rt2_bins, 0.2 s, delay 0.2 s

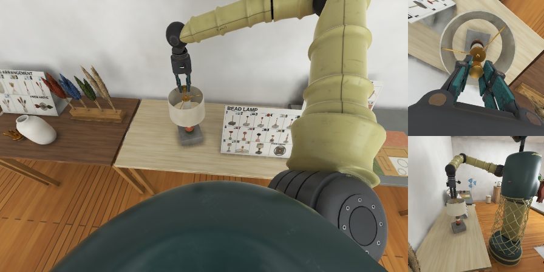R 737 -285 390, 0 0 -100, 34 94 0, 25. Base. Head -30 55. Camera 113 -37 917, 50 -29 -82, -50 -87 0

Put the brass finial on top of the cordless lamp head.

0 122 129 123 128 128 128 221 128 128 128 128 128
